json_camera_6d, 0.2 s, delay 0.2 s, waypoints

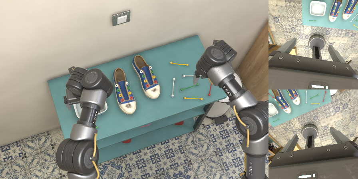R 297 -41 1497, -3 39 92, 98 -18 11, 110. L -186 54 1452, -3 39 92, 98 -18 11, 110. Base. Camera 2674, 3 -38 -92
{"right": {"position": [0.297, -0.041, 1.497], "rotation": [-0.207, -0.905, 0.372, 0.978, -0.180, 0.106], "gripper": 0.110}, "left": {"position": [-0.186, 0.054, 1.452], "rotation": [-0.206, -0.905, 0.373, 0.978, -0.180, 0.105], "gripper": 0.110}, "base": [0.000, 0.000, 0.000]}

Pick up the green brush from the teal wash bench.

{"right": {"position": [0.295, -0.042, 1.496], "rotation": [-0.207, -0.905, 0.371, 0.978, -0.181, 0.105], "gripper": 0.110}, "left": {"position": [-0.188, 0.054, 1.450], "rotation": [-0.206, -0.905, 0.372, 0.978, -0.179, 0.104], "gripper": 0.110}, "base": [-0.030, 0.003, -0.182]}
